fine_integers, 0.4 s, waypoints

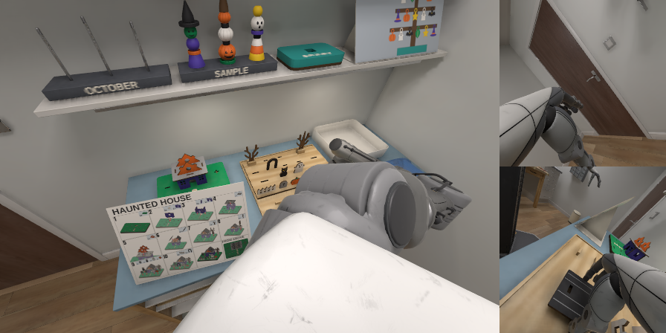R 111 -657 835, 2 3 -100, 63 77 4, 51, tips 11 5 134, 17 97 136, 7 47 75, -11 44 66. L 520 353 1043, 46 0 -89, -89 1 -46, 104, tips 9 10 133, 25 -112 135, 6 -113 135, -11 -113 131. Base. Head -58 47. Camera 93 -69 1570, 36 -58 -73, -85 -53 0
11120,-65714,83499,10509,29463,597,5143,1104,462,13418,1662,9744,13564,699,4706,7460,-1061,4391,6597,51977,35349,104253,-19462,19558,-4785,10370,877,992,13309,2487,-11242,13486,648,-11259,13530,-1134,-11315,13132,0,0,0,-10138,8207

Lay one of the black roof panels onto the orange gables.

12034,-65029,88572,10509,29461,602,3647,1104,1967,13367,1712,8281,13570,700,4709,6960,-1060,4491,6206,51982,35332,104255,-19469,19564,-4779,10370,877,990,13310,2487,-11242,13486,648,-11258,13530,-1134,-11315,13132,1,8,0,-10133,8207
